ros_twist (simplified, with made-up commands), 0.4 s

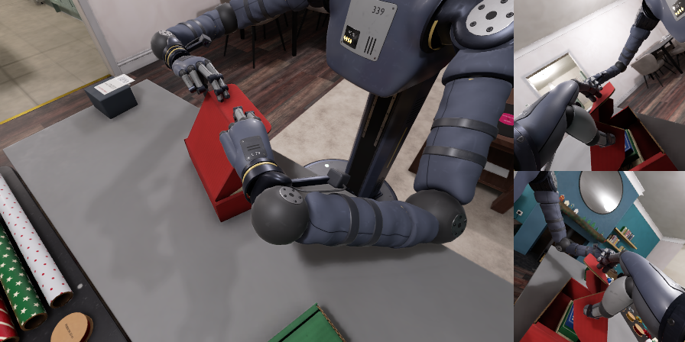R 488 -84 179, -9 70 -71, -9 71 70, 75, tips 15 2 124, 24 92 125, 6 91 126, -10 40 66, -21 39 60. L 498 87 179, -15 -68 -71, 16 69 -70, 75, tips 15 -2 125, 23 -92 125, 6 -91 125, -10 -40 66, -21 -39 60. Base. Camera 659 429 526, -30 -58 -75, -86 50 -5

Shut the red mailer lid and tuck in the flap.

right_twist: {linear: {x: -0.046, y: -0.004, z: -0.022}, angular: {x: -0.39, y: -0.04, z: -0.05}}
right_gripper: {position: 0.073}
right_thumb: {thumb_x: 0.000, thumb_y: 0.000, thumb_z: 0.000}
right_index: {index_x: 0.000, index_y: -0.003, index_z: 0.000}
right_middle: {middle_x: 0.000, middle_y: 0.000, middle_z: 0.000}
right_ring: {ring_x: 0.000, ring_y: 0.000, ring_z: 0.000}
right_little: {little_x: 0.000, little_y: 0.000, little_z: 0.000}
left_twist: {linear: {x: -0.036, y: 0.010, z: 0.000}, angular: {x: 0.51, y: -0.10, z: 0.10}}
left_gripper: {position: 0.067}
left_thumb: {thumb_x: -0.001, thumb_y: -0.015, thumb_z: 0.002}
left_index: {index_x: 0.000, index_y: 0.010, index_z: -0.001}
left_middle: {middle_x: 0.000, middle_y: 0.010, middle_z: -0.003}
left_ring: {ring_x: 0.000, ring_y: -0.002, ring_z: -0.005}
left_little: {little_x: 0.000, little_y: 0.000, little_z: -0.005}
cmd_vel: {linear: {x: 0.000, y: 0.000}, angular: {z: 0.000}}
